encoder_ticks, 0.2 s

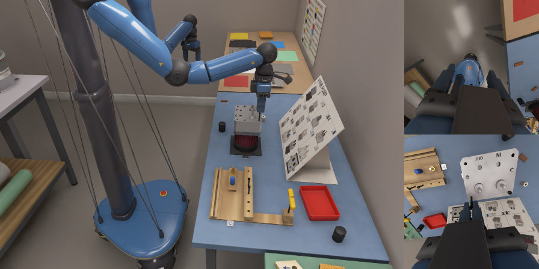R joints -15 35 70 1 -105 -167, 614 -67 1054, 0 1 -100, -4 100 1, 8. L joints 62 -1 112 0 -111 0, 239 516 1003, 0 0 -100, 88 -47 0, 77. Torso joints 845. Base. Camera 539 -1079 1650, -13 80 -59, 99 14 -3
1874,2445,2842,2055,858,147,8,2754,2036,3326,2046,782,2046,77,845,0,0,2048

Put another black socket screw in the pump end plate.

1873,2443,2825,2055,877,147,0,2754,2036,3326,2046,782,2046,77,845,0,0,2048
